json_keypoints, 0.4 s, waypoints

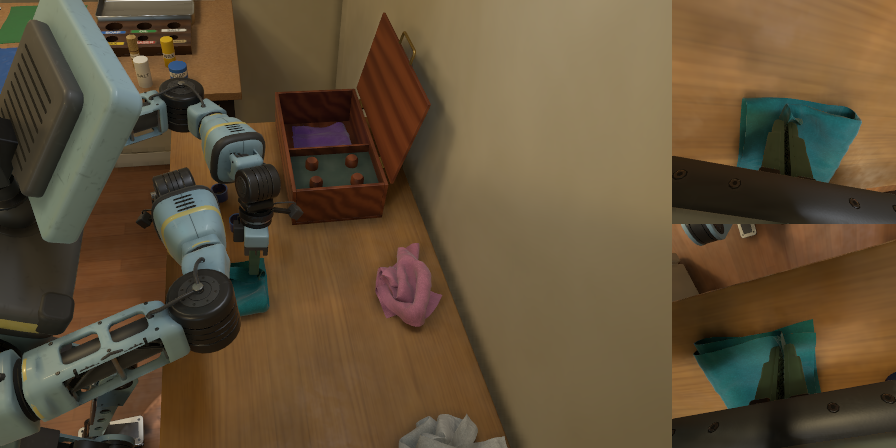R 368 121 35, 9 -16 -98, 3 99 -15, 4. L 482 104 34, -10 -24 -96, -4 -97 25, 3. Base. Camera 460 -595 959, 18 64 -74, 98 -19 7
{"right": {"points": [356.7, 139.5, 153.0, 367.6, 109.1, 36.8, 368.4, 132.4, 33.2]}, "left": {"points": [493.7, 133.8, 149.9, 481.1, 93.5, 37.1, 482.1, 115.3, 31.4]}, "base": [0.0, 0.0, 0.000]}

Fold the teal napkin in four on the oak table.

{"right": {"points": [356.4, 138.7, 152.6, 366.6, 96.6, 38.2, 368.0, 143.6, 30.9]}, "left": {"points": [494.5, 133.6, 150.0, 482.3, 80.9, 40.3, 484.4, 127.3, 28.2]}}
